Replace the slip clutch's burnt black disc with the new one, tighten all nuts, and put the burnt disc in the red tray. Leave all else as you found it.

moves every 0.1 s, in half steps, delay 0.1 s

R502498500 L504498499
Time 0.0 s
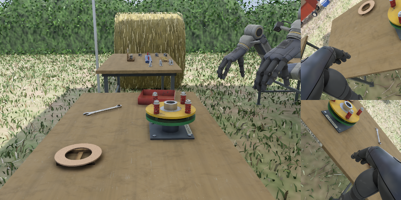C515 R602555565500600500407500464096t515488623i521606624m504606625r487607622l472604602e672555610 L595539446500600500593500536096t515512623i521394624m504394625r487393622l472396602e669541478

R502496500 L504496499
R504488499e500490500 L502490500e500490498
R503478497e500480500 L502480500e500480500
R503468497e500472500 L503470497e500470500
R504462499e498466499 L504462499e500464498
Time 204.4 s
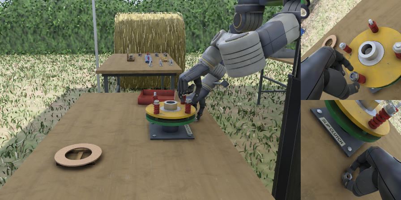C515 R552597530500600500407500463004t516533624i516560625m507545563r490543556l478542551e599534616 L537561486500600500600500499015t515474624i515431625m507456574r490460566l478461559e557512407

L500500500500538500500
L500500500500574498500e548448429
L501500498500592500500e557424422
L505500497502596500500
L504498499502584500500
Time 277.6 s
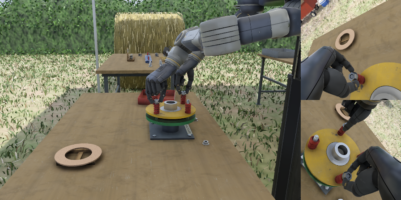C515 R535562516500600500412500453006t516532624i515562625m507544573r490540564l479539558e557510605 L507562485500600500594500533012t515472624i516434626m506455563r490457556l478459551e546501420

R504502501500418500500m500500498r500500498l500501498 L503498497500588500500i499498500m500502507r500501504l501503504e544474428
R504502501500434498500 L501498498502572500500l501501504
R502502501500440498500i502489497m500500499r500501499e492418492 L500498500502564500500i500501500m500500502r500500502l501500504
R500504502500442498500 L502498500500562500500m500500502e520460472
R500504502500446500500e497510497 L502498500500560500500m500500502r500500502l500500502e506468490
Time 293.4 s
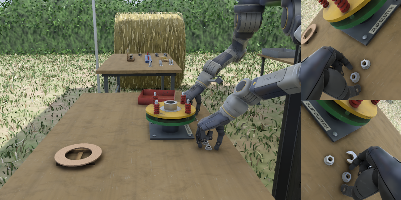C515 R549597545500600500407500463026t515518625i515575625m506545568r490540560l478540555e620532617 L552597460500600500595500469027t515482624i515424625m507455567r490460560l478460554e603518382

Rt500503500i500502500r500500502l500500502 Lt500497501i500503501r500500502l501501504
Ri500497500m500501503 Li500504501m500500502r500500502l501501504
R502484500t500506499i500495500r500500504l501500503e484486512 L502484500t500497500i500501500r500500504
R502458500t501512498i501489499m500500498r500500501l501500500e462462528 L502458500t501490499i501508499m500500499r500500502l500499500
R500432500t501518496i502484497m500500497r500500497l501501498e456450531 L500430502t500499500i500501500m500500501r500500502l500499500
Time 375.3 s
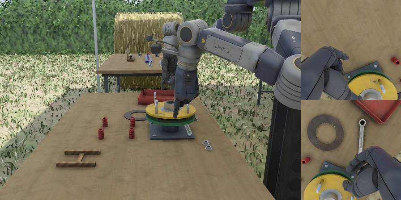C515 R517553542485560422507580560021t515529624i521565626m505565625r487565621l473567609e573518620 L520554458480561577489421560072t516512623i515395624m506457574r490460566l479461560e582524386

Rt500467500i496531500m501481465r502476470l506475482
Rt500468497i495529496m503490461r502481459l507472463
Rt500479497m502496475r501493461l503484461
Rm500500487r501499480
Rm500499494r500501491l499503489
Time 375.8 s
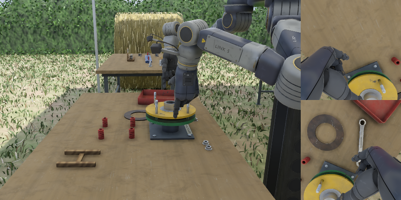C515 R517553542485560422507580560067t515491624i516601625m506544581r490539576l479537573e573518620 L520554458480561577489421560072t516512623i515395624m506457574r490460566l479461560e582524386

Ri500504499r500501497l500501495
Rr500500498l500500496
R498498499502496500500t500507501i500496500r500500498 L500500500500504500500t500491501i500504501
R475498490510476500500t500515501i500489501 L489500507493524498500t500483502i500511502
R449498477520454499500t500515501i499485501e405452472 L476498512485544497500t500484501i500512501
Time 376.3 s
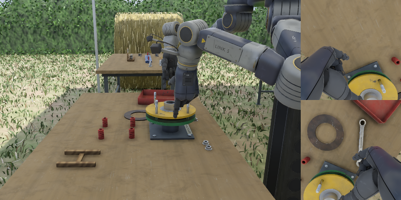C515 R517553542486561422506579561068t515490623i515603625m506543575r490540567l478539560e573518620 L520554458480561577489421560069t516510623i515396624m506457574r490460566l479461560e582524386

R430498468525442502500t500513500i499487500e388442453 L467498516484556500500t500487500i500513500
R427498464526440504500t500513500i500488500e395446441 L466500521482560500500t500488500i500511500
R432496465525438508500t500514500i500488500e410452435 L470498522482560502500t499486500i499512500
R436496466525438510500t500507500e424458432 L475496523483560506500t500489500i500512500
R439496468524438515500t501505500i501495500m500500499l501500499e436460433 L475496523483560508500t500497500i500510500
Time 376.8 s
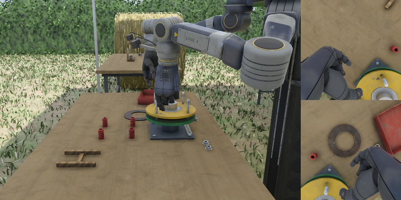C515 R500554534522577440469564570033t515514624i515581625m506543575r490540566l478539560e546504607 L513554463519572566523431569034t515486625i515417626m506457574r490460566l479461560e562513391

R438498466521438518500t501500500i500497500l501500500 L475498523484560510500t500499500i500505500
R436500464519438520500t500502500i500496500 L473500523484560512500t500498500i500503500
R438500466518438522500t500501500i500498500 L473500523487560514500t500496499i500506499m500500499e462470528
R441500467514438523500t500510499i501490499m500500499r500500499l500501499 L475498523489560515500t500498500i500501500m501500500
R441498467512438524500t500503500i500499500m500500501r500500501l500501500e483486465 L477498522490560517500m500500501
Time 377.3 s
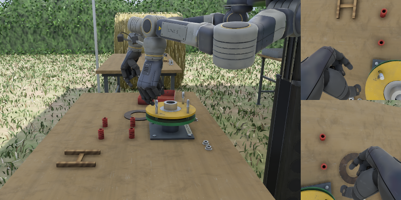C515 R482554526535591476423542548025t515518624i515574625m506543574r490540566l479539560e532496590 L506554468542583536565445552022t515480624i515428625m506457574r490460566l479461560e548504399

R441500467509438527500t500505499i500495499m499500500r500500499e487492470 L479498524492560518500m500500501
R441500469505438528500t499497500i499504500m500500501r500500501l500500501e494504483 L479498522494560518500
R443502471501438529500e495512489 L479500522496560519500
R443508471499438529500t500497501e499518494 L479500522498560519500
R444526472494440528500e501536496 L479498522500560518500
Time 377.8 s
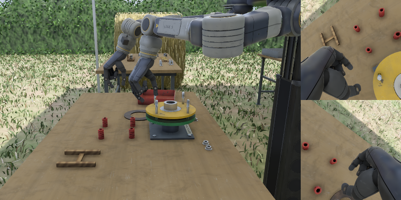C515 R464555518519598500402519497021t515522624i515572625m506543574r490540566l479539560e528495583 L499555473539592505592461508022t515479625i515427626m506457575r490460566l479461560e544500404

R449550475492444525500e505552495 L479498522503560520500
R466578486494462516500e505558488 L480500519505560519500
R486596495496482509500 L480500517507560519500
R500594498 L480500517508560517500
R502574501 L481500517510562516500
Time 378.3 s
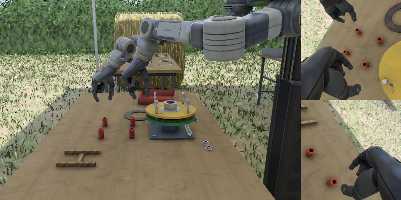C515 R452571512501600501410501456023t515521625i515573625m506543574r490540567l479539560e529507580 L491555478520598490586478454022t515479625i515427626m506457575r490460566l479461560e545503403

R502540501 L481502515512562516500e506526501
R504512501 L479510515514560513500e504532507
L479530515515556511500e502544516
L482554513514550509500e502554524
L489578507508534506500e504556526
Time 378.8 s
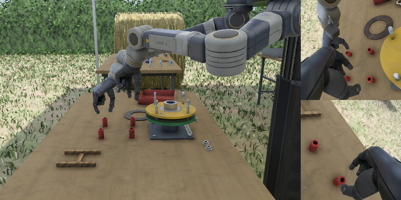C515 R452581512500600500410500456023t515521625i515573625m506543574r490540567l479539560e530513578 L484558482503600496548495413022t515479625i515427626m506457575r490460566l479461560e546511404

L497592503503514503500e507550521
L502584501500504502500e508542517
L504564499e508532515
L504536499e504516509
hold
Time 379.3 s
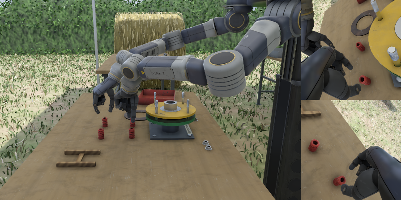C515 R452581512500600500410500456023t515521625i515573625m506543574r490540567l479539560e530513578 L483580483500600500534500406022t515479625i515427626m506457575r490460566l479461560e548524409

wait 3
L502498501
hold
L500496502
hold
hold
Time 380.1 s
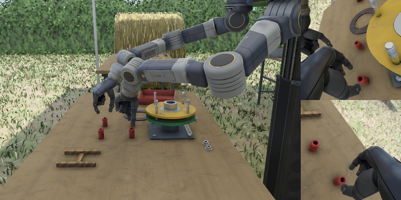C515 R452581512500600500410500456023t515521625i515573625m506543574r490540567l479539560e530513578 L482581484500600500534500406022t515479625i515427626m506457575r490460566l479461560e548524409

hold
R501520506 L504522499
R502542510 L504542499
R501548506e503520485 L504548501
R500540502 L502540501
R502522501 L502524500
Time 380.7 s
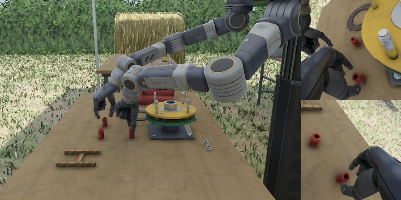C515 R452589513500600500410500456023t515521625i515573625m506543574r490540567l479539560e531517577 L483589484500600500534500406022t515479625i515427626m506457575r490460566l479461560e550528411

L502506500
hold
hold
Rt500506499i500497500 Lt500495500i500505500
Rt500507499i500496500 Lt500494500i500506500
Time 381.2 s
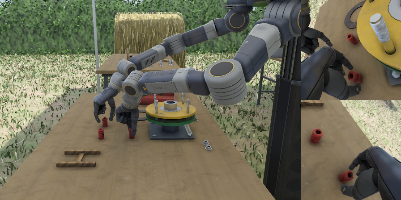C515 R452592514500600500410500456023t515521625i515573625m506543574r490540567l479539560e531518576 L483592484500600500534500406022t515479625i515427626m506457575r490460566l479461560e550529412

Rt500506500i500496500 Lt500495500i500506500
Ri500496500 Lt500495500i500506500
Rt500503500i500496500 Lt500495500i500506500
Rt500504500i500496500 Lt499495500i500506500
Rt500504500i500496500 Lt500499499i500503499
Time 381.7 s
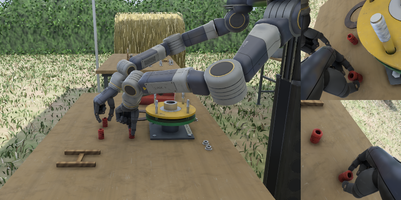C515 R452592514500600500410500456012t515528624i515567625m506543574r490540567l479539560e531518576 L483592484500600500534500406010t515471625i515436626m506457575r490460566l479461560e550529412

Rt499504500i500496500 Lt500492498i501509497m500500498r500500499l500500499
Rt500503499r500500499l500500499 Lt502485495i503516494m500500497r500500497l501500497
Rt501508498i502492498m500500498r500500497l500500498 Lt502479493i503519493m500500497
Rt501513496i502487496m500500497l501500497 Lm500500497r500500497l501499497
Rt501514495i502486495m500500497r500500497 Li503519493m500500497r500500497
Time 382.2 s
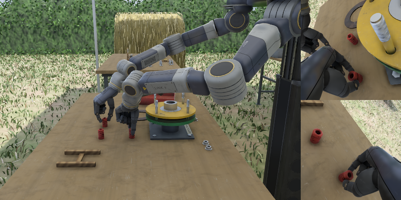C515 R452592514500600500410500456009t515531624i515565626m506543574r490540565l478539559e531518576 L483592484500600500534500406007t515470624i515438625m506456572r490460563l479461557e550529412

R502494500t502516495i502485495m500500497r500500497l501501497 L502494501m500500497r500500497l500500498
R502470500m500500497r500500497 L502470500m500500497r500500497l500500498
R504440499t501512497i501489497m500500497r500500497l500500498 L502440500e490472486
R504416501t501506498i501494498m500500497r500500497l500500498 L504416499m500500497r500499497l500499498e486460483
R504404501t500507498i501493498m500500497l500500498 L504404501e486456485
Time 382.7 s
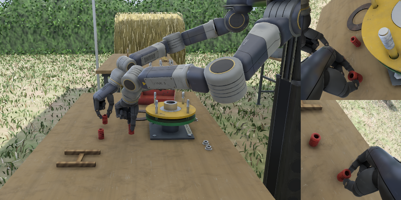C515 R452585513500600500410500456004t516534624i515562625m507544569r490540561l479540555e531515578 L482586483500600500534500406007t515469624i515438625m507456568r491460559l479460554e549526410

R502400501t501509497i502490497m500500497r500501497l500501498 L502400501m500500497l500499498e485454487
R504400501t501512497i502489497m500500497l500501498 L502402501m500500497r499499499e483452490
R508400500t501514496i502487496 L508402500e487454489
R521404501t501515495i502485495m500501498r500501499l500501499 L521404501500498500500m500499499r499499499l500499499e494456485
R554424501500498500500t502517494i503483494 L552424504500492500500e513468470
